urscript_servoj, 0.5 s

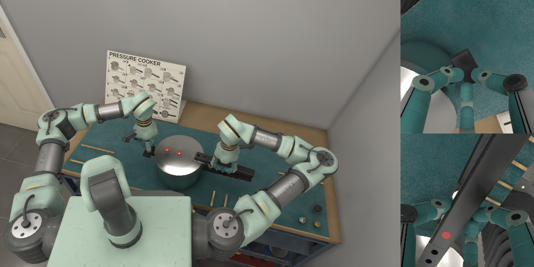R joints 89 62 -81 134 -130 121 50, 367 -282 166, 5 -4 -100, -95 32 -6, 23, tips 0 -30 147, 8 12 141, -7 12 141. L joints 86 17 -81 98 -135 121 112, 477 27 143, 0 0 -100, 29 96 0, 12, tips 0 15 146, 12 -7 147, -12 -7 147. Torso joints 304. Base. Camera -151 -113 976, 64 -8 -76, -3 -100 7
servoj([1.5611, 1.0807, -1.4145, 2.3430, -2.2604, 2.1075, 0.8640]) # right
rq_move(214) # right
set_thumb([0.000, -0.030, 0.147]) # right
set_index([0.008, 0.012, 0.141]) # right
set_middle([-0.007, 0.012, 0.141]) # right
servoj([1.4935, 0.2964, -1.4179, 1.7137, -2.3535, 2.1122, 1.9589]) # left
rq_move(233) # left
set_thumb([0.000, 0.015, 0.146]) # left
set_index([0.012, -0.007, 0.147]) # left
set_middle([-0.012, -0.007, 0.147]) # left
set_torso([0.304])
set_base([0.000, 0.000, 0.0000])

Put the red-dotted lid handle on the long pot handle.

servoj([1.5591, 1.0842, -1.4142, 2.3427, -2.2595, 2.1050, 0.8618]) # right
rq_move(205) # right
set_thumb([0.000, -0.034, 0.146]) # right
set_index([0.011, 0.013, 0.142]) # right
set_middle([-0.010, 0.013, 0.141]) # right
set_thumb([0.000, 0.015, 0.147]) # left
set_base([0.000, 0.000, -0.0005])
